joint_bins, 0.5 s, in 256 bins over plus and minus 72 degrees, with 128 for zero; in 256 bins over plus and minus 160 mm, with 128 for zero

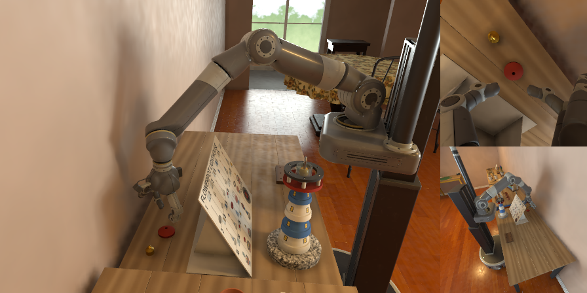R joints -27 61 14 73 -34 56 64, 613 373 87, 2 -3 -100, 84 -54 3, 51, tips 0 -39 160, 30 124 158, 0 36 162, -30 125 157. Torso joints 784. Base. Camera 158 1155 759, 29 -85 -43, -94 -33 1

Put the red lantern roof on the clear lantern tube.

127 137 126 123 130 122 134 86 128 128 128 128 128 128 128 128 128 128 128 128 128 128 128 128
